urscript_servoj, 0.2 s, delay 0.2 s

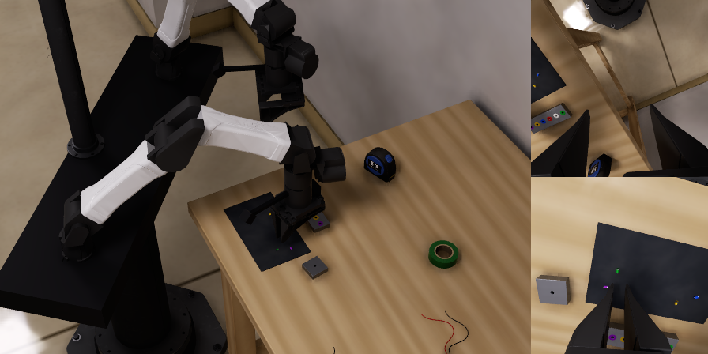R joints 23 50 65 66 90 -25, 461 -149 38, -1 0 -100, -74 67 0, 14. L joints 27 21 87 70 91 46, 354 118 141, 4 1 -100, -32 95 -1, 75. Camera 765 -1341 1497, -19 67 -72, 97 24 -3
servoj([0.4020, 0.8718, 1.1316, 1.1442, 1.5712, -0.4282]) # right
rq_move(206) # right
servoj([0.4741, 0.3728, 1.5133, 1.2245, 1.5943, 0.7997]) # left
rq_move(0) # left

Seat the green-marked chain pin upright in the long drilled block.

servoj([0.4005, 0.9283, 1.0773, 1.1932, 1.5988, -0.4426]) # right
